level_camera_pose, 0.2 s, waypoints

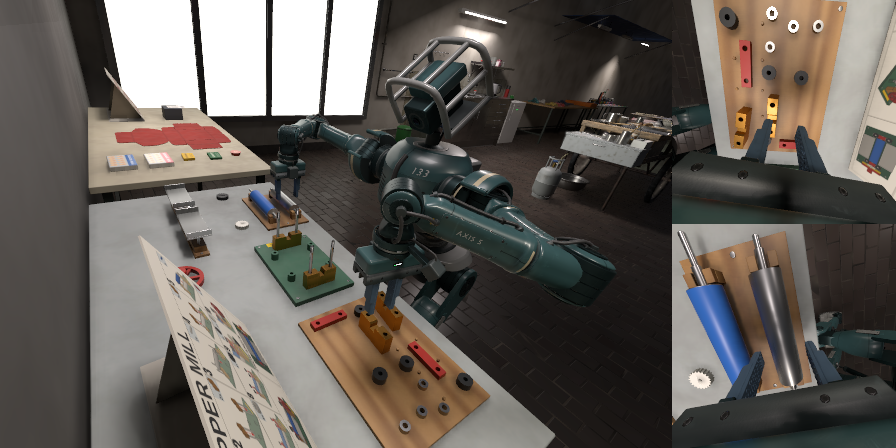R -124 464 1034, 0 100 1, 83 0 56, 58. L 125 400 444, 1 100 0, -91 1 -41, 33. Base. Camera 522, 5 48 88, 99 -11 0
R469616508500600501583500556058 L531600361501600500409501459033 B500500500

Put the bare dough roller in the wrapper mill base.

R466620512500600501583500556058
